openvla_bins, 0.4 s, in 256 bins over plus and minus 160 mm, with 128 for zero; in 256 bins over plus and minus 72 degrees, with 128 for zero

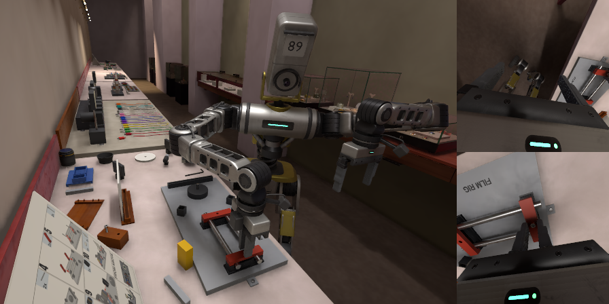R 44 247 626, -7 92 38, 40 37 -84, 18. L 354 90 693, -7 92 38, -91 10 -40, 110. Base. Camera 1354, 7 -92 -38

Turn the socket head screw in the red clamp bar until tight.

128 128 128 134 43 94 43 128 128 128 128 128 128 255 128 128 128
